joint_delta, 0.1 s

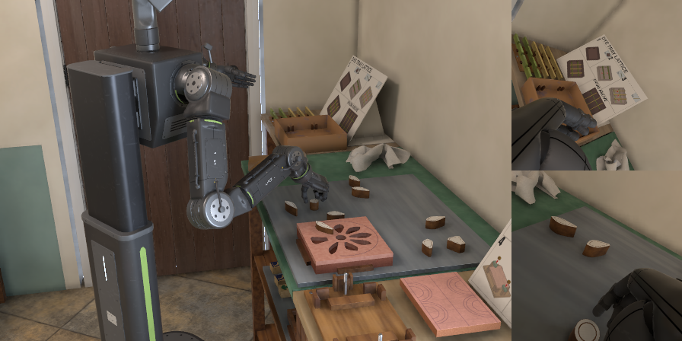R joints -26 17 14 131 12 -68 42, 370 -318 45, 16 23 -96, 82 -57 0, 24, tips 12 14 104, 13 65 105, 6 36 62, -8 34 55, -18 33 50. L joints 25 39 -19 125 -137 55 -69, 540 111 323, 34 -93 -15, -87 -37 33, 81, tips 13 10 103, 18 -89 104, 3 -89 105, -11 -90 102, -24 -88 86. Torso joints 788. Base. Camera -930 -1348 811, 66 65 -38, 69 -72 -3

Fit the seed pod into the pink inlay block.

R501493493491488509502501t500500500i500500500m500500499r500500499l500500499 L500500500500500499500500 B500500500
